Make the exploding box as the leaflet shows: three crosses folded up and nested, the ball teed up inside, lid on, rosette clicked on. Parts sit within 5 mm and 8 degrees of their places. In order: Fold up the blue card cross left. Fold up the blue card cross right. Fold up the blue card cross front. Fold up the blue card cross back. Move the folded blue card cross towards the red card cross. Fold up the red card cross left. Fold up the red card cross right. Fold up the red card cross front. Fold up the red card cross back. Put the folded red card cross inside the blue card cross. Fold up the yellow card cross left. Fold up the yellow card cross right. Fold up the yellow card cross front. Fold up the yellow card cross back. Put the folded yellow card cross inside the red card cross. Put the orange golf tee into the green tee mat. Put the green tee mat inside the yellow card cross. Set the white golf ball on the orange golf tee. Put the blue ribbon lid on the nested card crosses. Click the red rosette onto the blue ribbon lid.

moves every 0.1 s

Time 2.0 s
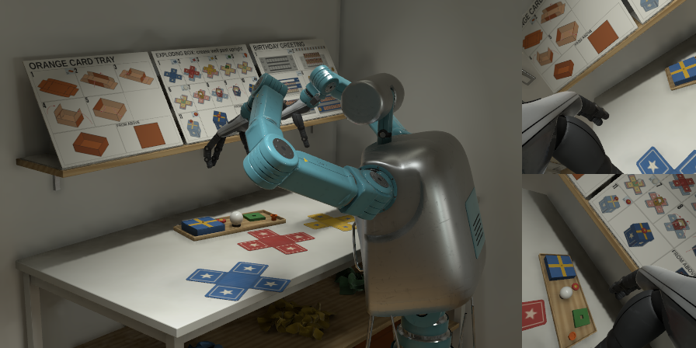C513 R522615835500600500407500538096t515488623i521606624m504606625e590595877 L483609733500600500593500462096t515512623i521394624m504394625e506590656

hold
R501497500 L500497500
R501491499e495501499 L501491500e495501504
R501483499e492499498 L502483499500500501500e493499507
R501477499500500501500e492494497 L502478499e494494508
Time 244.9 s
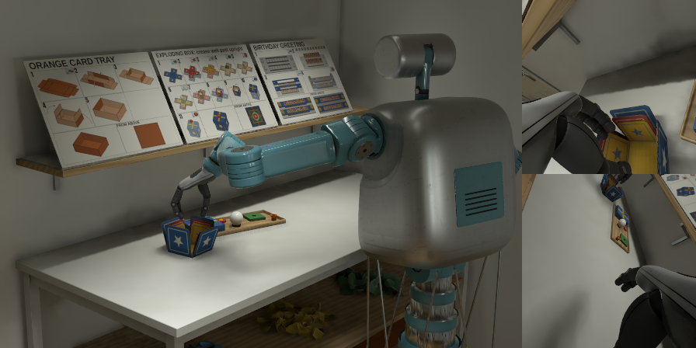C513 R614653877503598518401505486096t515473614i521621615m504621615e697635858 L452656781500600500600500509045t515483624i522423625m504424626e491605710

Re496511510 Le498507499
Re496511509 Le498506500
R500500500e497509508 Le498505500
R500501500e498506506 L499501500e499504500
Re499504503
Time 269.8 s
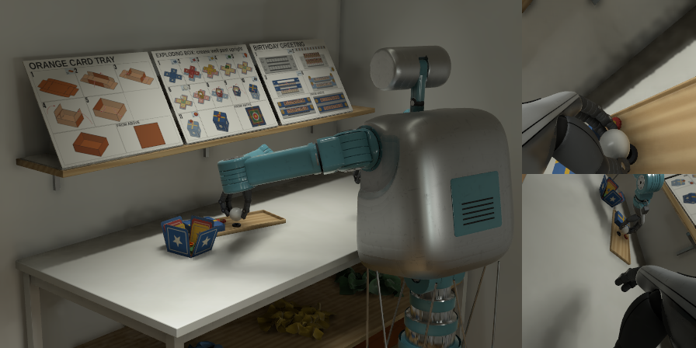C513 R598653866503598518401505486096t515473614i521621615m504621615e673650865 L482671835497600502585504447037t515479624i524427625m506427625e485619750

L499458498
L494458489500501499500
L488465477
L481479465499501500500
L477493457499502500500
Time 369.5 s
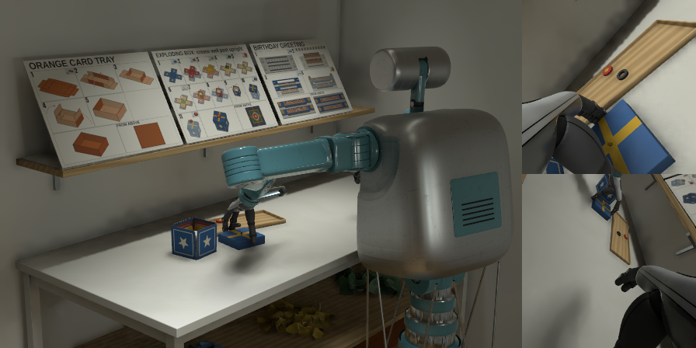C513 R598653866503598518401505486096t515473614i521621615m504621615e673651865 L487679798501600499564499423096t515513623i521395624m504400625e489606711

Lt500495502i500505502m500499501
Lt500489503i500511502m500501500
Lt500488503m500503500
Lt500486504m500506500
Li500508501
Lt500488503
hold
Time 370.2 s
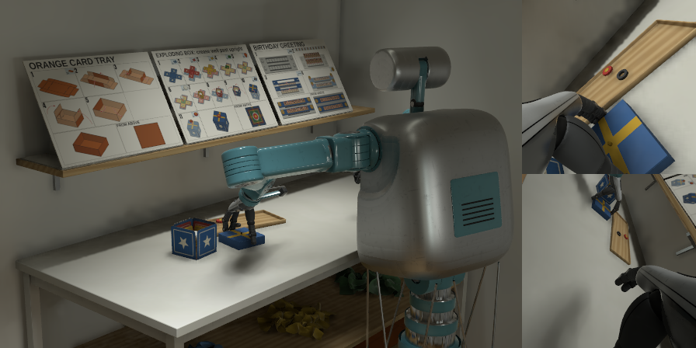C513 R598653866503598518401505486096t515473614i521621615m504621615e673651865 L487678798501600499564499423096t515511623i522400625m504400625e489606711

hold
L500492500
L500482500
L499471499501497500500
L498465498501493500500
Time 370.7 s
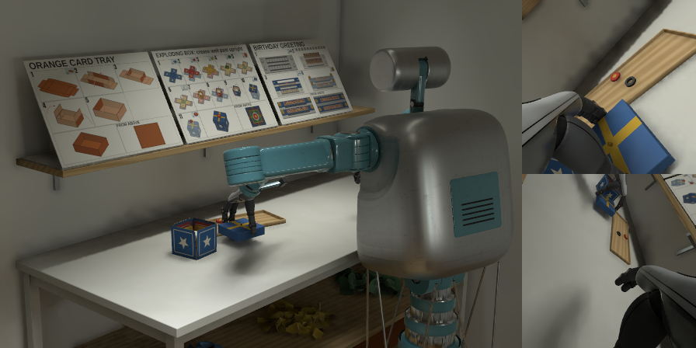C513 R598653866503598518401505486096t515473614i521621615m504621615e673651865 L486669798501600500566499425095t515511624i522400625m504400625e490605709

L496469497501488499500
L495477496502484499500
L494484495502482498500
L494487495501482498500
L494489496501482498500
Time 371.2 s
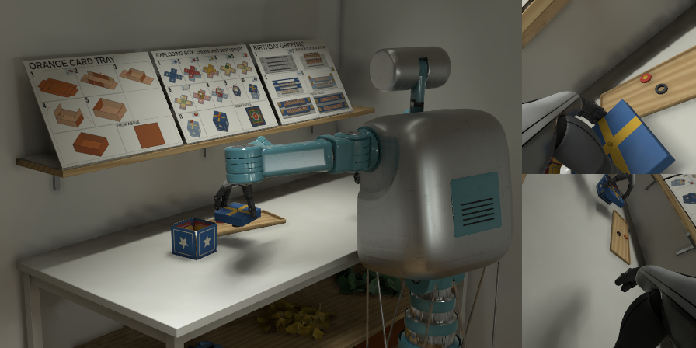C513 R598653866503598518401505486096t515473614i521621615m504621615e673651865 L484659795503600503586499449095t515511624i522400625m504400625e491603708

L495490496501482499500
L495491495501483499500
L495491495502483498500
L494491495502482498500
L495492496501483499500
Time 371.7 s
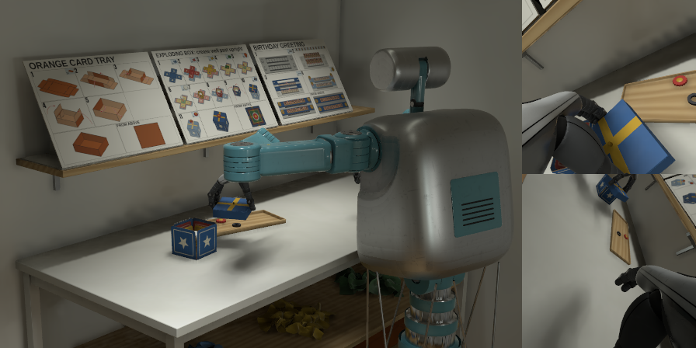C513 R598653866503598518401505486096t515473614i521621615m504621615e673651865 L481654793505600508598497480095t515511624i522400625m504400625e489603711

L497495498500490499500
L499498499
hold
hold
L494499495501492500500
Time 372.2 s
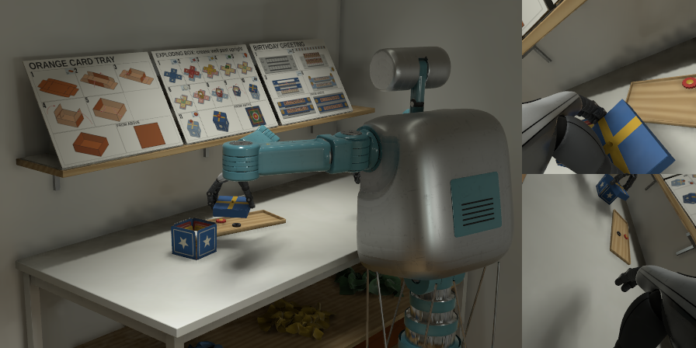C513 R598653866503598518401505486096t515473614i521621615m504621615e673651865 L480653792505600509599496486095t515511624i522400625m504400625e489602713

L488498489501485499500
L485498487501482498500
L485498487501482498500
L485498487501481498500
L485498486501481498500
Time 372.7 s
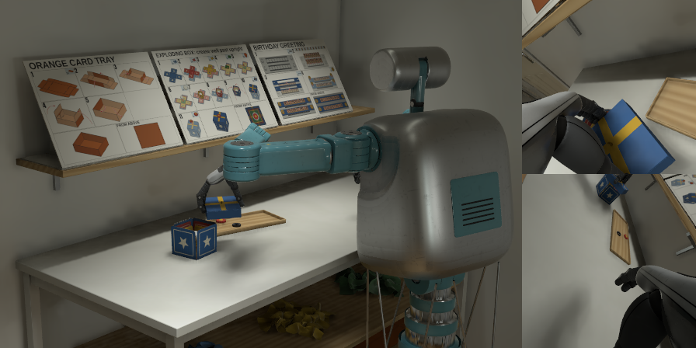C513 R598653866503598518401505486096t515473614i521621615m504621615e673651865 L472651786505599513598493521095t515511624i522400625m504400625e489602712

L485498487501482498500
L485499487501482498500
L485499487502481499500
L485499487502481499500
L486499487501481498500
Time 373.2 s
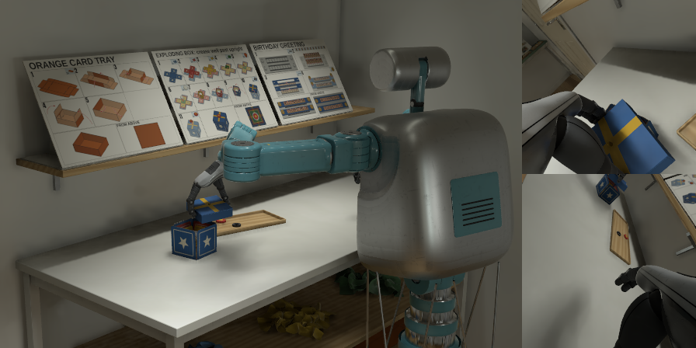C513 R598653866503598518401505486096t515473614i521621615m504621615e673651865 L464651779503598517584488553095t515511624i522400625m504400625e489602711

L486500487501482498500
L485500487501482498500
L485500487501482498500
L487500488501483499500
L489500490501485499500
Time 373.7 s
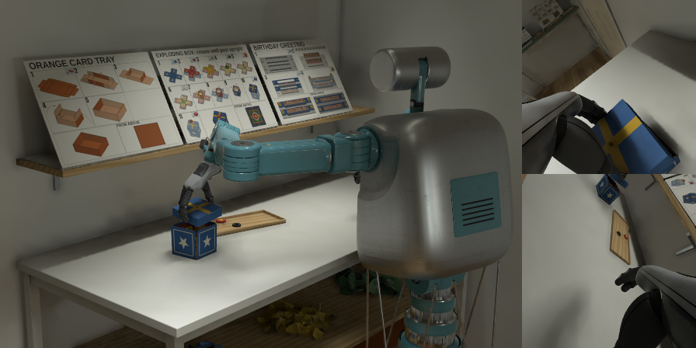C513 R598653866503598518401505486096t515473614i521621615m504621615e673651865 L456651772500598520562484577095t515511624i522400625m504400625e489602712

L493500494500491499500
L497500498500497500500
hold
hold
L500505500
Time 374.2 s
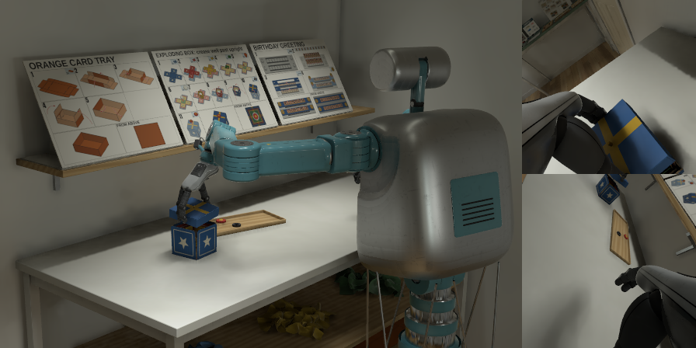C513 R598653866503598518401505486096t515473614i521621615m504621615e673651865 L455651771500598521558483580095t515511624i522400625m504400625e489602712

L500510500500500499500
L500512499
L500510500i499507501
L502506502
L503502505
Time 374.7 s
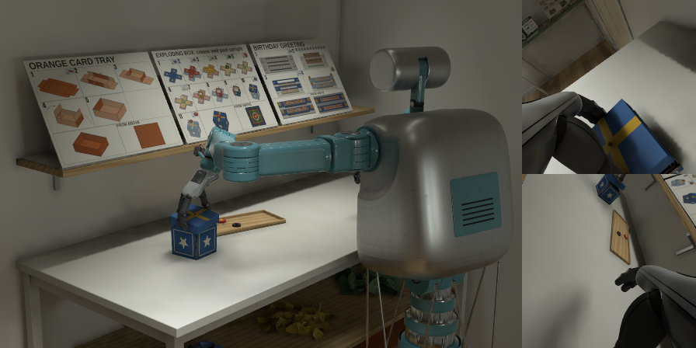C513 R598653866503598518401505486096t515473614i521621615m504621615e673651865 L455656772501598520557483580095t515511624i521400625m504400625e489603712

L500500506
L496500505
L496502505496500499500
L498504505492500499500
L499505505491500499500
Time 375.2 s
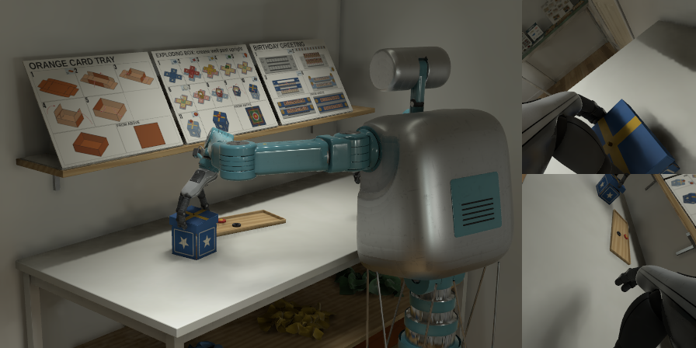C513 R598653866503598518401505486096t515473614i521621615m504621615e673651865 L454657774502599513557488581095t515510624i521400625m504400625e487603718

L499505505492500499500
L499505504493500498500
L499504503493500498500
L500503502
hold
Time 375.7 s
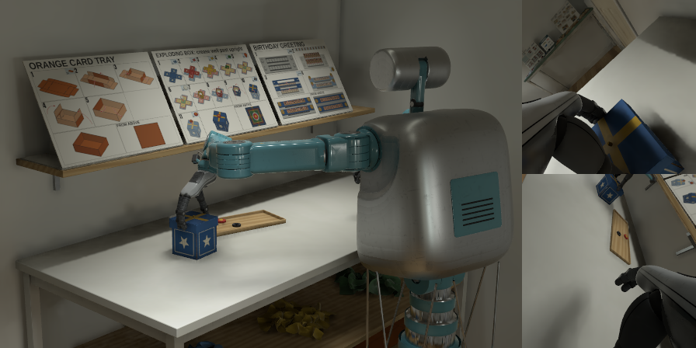C513 R598653866503598518401505486096t515473614i521621615m504621615e673651865 L454659776504600502557496582095t515510624i521400625m504400625e484604725

hold
hold
L501503498499500501500
L502507497498501501500
L501508498
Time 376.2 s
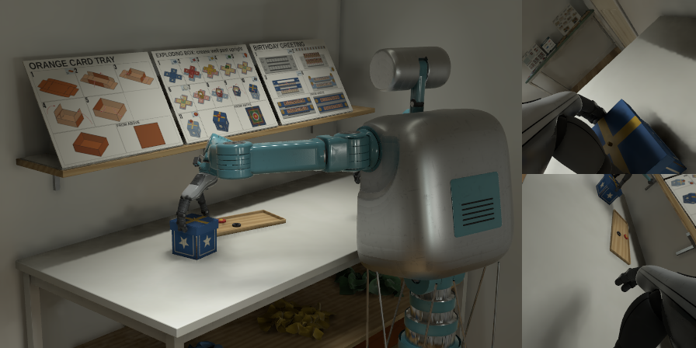C513 R598653866503598518401505486096t515473614i521621615m504621615e673651865 L454661775503600501558498582095t515510624i521400625m504400625e484605725

L500507500
L500506500
L500505500
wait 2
Lt500491502i500505501m500504500
Lt500497501i500502500m500501500
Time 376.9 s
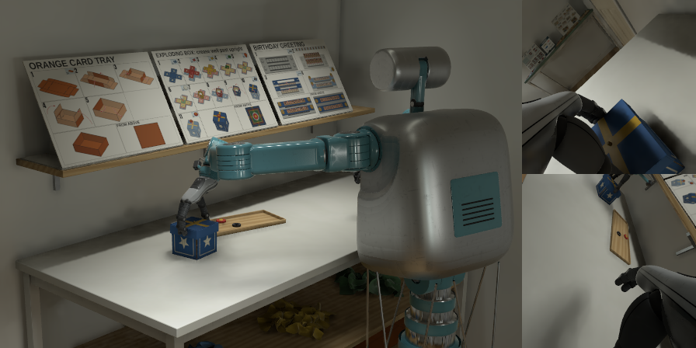C513 R598653866503598518401505486096t515473614i521621615m504621615e673651865 L454663775503600501558497582096t515511623i521400625m504400625e484606725

Lt500501500i500499500m500499500
Lt500501500i500499500m500499500
Lt500501499i500498500m500498500
Lt500501499i500498500m500498500
Lt500504498i500494499m500493499
Lt500506496i500491497m500492498
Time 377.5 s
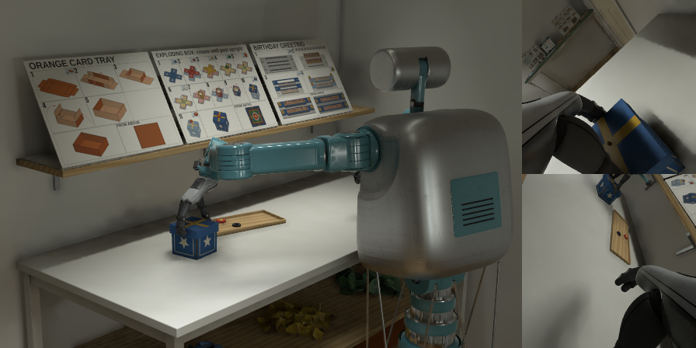C513 R598653866503598518401505486096t515473614i521621615m504621615e673651865 L454663775503600501558498582096t515515621i521395624m504396625e484606725

Lt500506496
Lt500501499i500498499
Lt500497502i500499499
Lt500496503i500499499
hold
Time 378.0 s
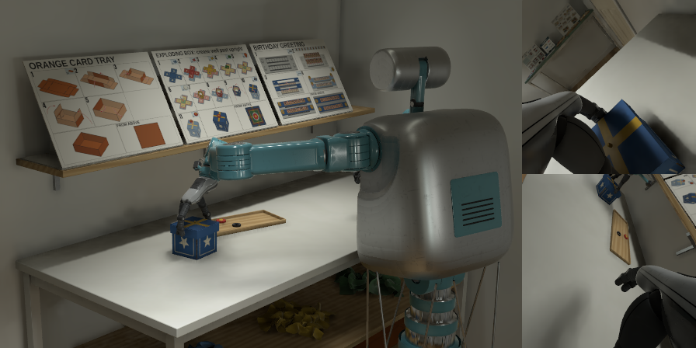C513 R598653866503598518401505486096t515473614i521621615m504621615e673651865 L454663775503600501558498582096t515516621i521393624m504390623e484606725

hold
Li500496498
Li501495497
L500499500i501495496
L500498500i501495496
L500497500i500498498
L500493500i499500500
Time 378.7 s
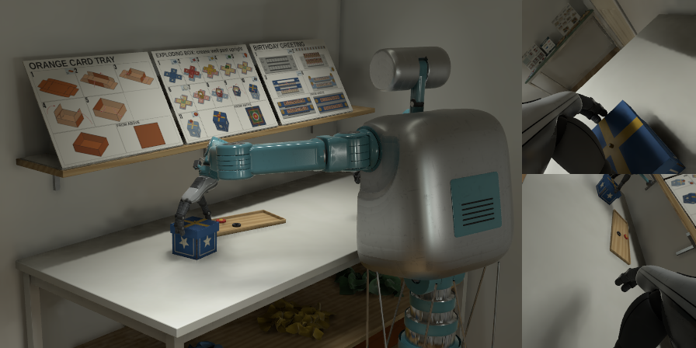C513 R598653866503598518401505486096t515473614i521621615m504621615e673651865 L454663775503600501558498582096t515516621i522389621m504390623e484605725

L500488500i500501501
L500483500i500501501
L500482500
L500488500
L500496500
